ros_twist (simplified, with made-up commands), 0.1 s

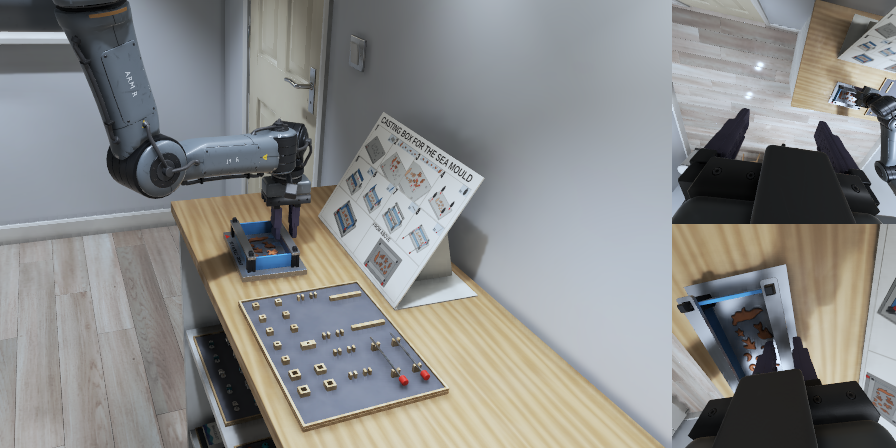R 415 -38 55, 0 -1 -100, 100 -6 0, 26. L 440 374 555, 0 0 -100, 0 -100 0, 94. Base. Camera -6 -1152 665, 39 81 -44, 91 -40 8

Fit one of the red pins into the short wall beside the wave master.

right_twist: {linear: {x: 0.002, y: -0.002, z: 0.038}, angular: {x: 0.00, y: 0.00, z: 0.00}}
right_gripper: {position: 0.032}
left_twist: {linear: {x: 0.000, y: 0.000, z: 0.000}, angular: {x: 0.00, y: 0.00, z: 0.00}}
left_gripper: {position: 0.094}
cmd_vel: {linear: {x: 0.000, y: 0.000}, angular: {z: 0.00}}
